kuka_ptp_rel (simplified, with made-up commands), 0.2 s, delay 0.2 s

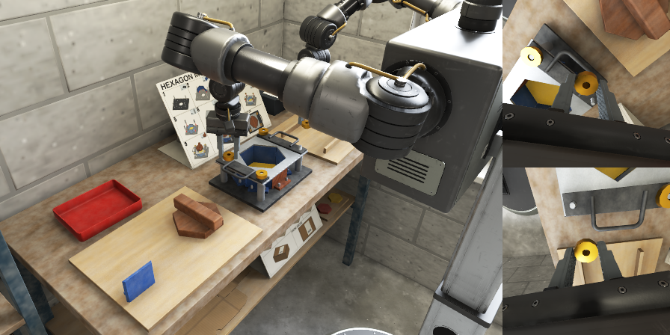R joints 105 20 -127 107 -56 5 -108, 499 -183 168, 0 0 -100, 98 20 0, 33. L joints 98 13 -117 89 -65 8 110, 549 125 166, 0 0 -100, 83 56 0, 32. Torso joints 858. Camera -144 808 786, 55 -62 -57, -74 -67 1

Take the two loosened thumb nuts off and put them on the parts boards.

R: PTP_REL {A1 -1.18, A2 2.88, A3 1.88, A4 -1.33, A5 -2.26, A6 -0.10, A7 18.84}
R: GRIP(0.4)
L: PTP_REL {A1 1.54, A2 2.60, A3 -2.04, A4 6.88, A5 2.18, A6 -2.13, A7 -19.02}
L: GRIP(0.0)
